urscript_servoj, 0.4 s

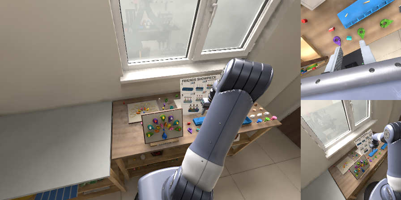R joints 40 41 81 0 57 -28, 434 -311 175, 1 0 -100, -20 -98 0, 40. Torso joints 497. Base. Camera 20 138 785, 70 -12 -71, -17 -98 0
servoj([0.6954, 0.7226, 1.4169, 0.0068, 0.9990, -0.4937])
rq_move(163)
set_torso([0.497])
set_base([0.000, 0.000, 0.0000])

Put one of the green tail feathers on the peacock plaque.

servoj([0.7753, 0.9042, 1.4547, -0.0009, 0.7782, -0.5688])
set_base([0.000, 0.000, -0.0001])
